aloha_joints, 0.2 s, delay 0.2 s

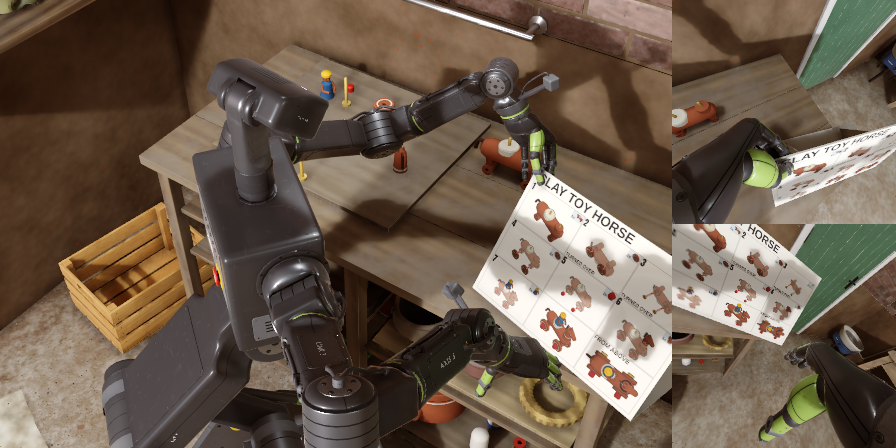R joints 20 118 -24 138 76 -42 53, 354 -349 196, 0 0 -100, 100 0 0, 96, tips 15 -12 123, 21 106 124, 4 106 125, -13 107 122, -28 104 102. L joints 69 13 -32 74 54 -98 78, 602 40 250, -18 -71 -68, -82 -28 50, 0, tips 15 -41 124, 21 -54 125, 4 -54 125, -13 -54 121, -28 -51 109. Torso joints 352. Base. Camera -135 -1044 1359, 19 69 -70, 95 -30 -3
[1.207, 0.229, -0.557, 1.298, 0.947, -1.704, 1.356, 0.00, 0.015, -0.041, 0.124, 0.021, -0.054, 0.125, 0.004, -0.054, 0.125, -0.013, -0.054, 0.121, -0.028, -0.051, 0.109, 0.342, 2.057, -0.416, 2.409, 1.331, -0.733, 0.917, 1.00, 0.015, -0.012, 0.123, 0.021, 0.106, 0.124, 0.004, 0.106, 0.125, -0.013, 0.107, 0.122, -0.028, 0.104, 0.102, 0.352, 0.000, 0.000, 0.000]

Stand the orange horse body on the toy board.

[1.190, 0.256, -0.545, 1.336, 0.954, -1.719, 1.364, 0.01, 0.017, -0.060, 0.116, 0.020, -0.043, 0.121, 0.004, -0.048, 0.123, -0.012, -0.052, 0.120, -0.028, -0.051, 0.109, 0.341, 2.057, -0.415, 2.411, 1.331, -0.735, 0.919, 1.00, 0.015, -0.012, 0.123, 0.021, 0.106, 0.124, 0.004, 0.106, 0.125, -0.013, 0.107, 0.122, -0.028, 0.104, 0.102, 0.352, 0.000, 0.000, 0.000]
